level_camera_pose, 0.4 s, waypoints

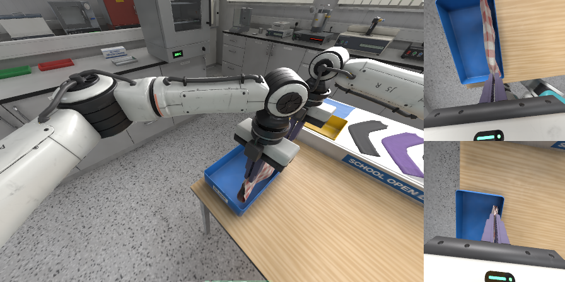R 268 367 352, 1 100 0, 66 -1 -75, 5. L 114 368 216, 0 100 0, 66 0 -75, 5. Base. Head 0 46. Camera 549, 0 72 70, 100 0 0
R567592338501600500566499425005 L528592304500600500566500425005 B500500500 E500500

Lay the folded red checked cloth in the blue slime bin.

R567599338501600498566498425005 L528599304501600498566498425004
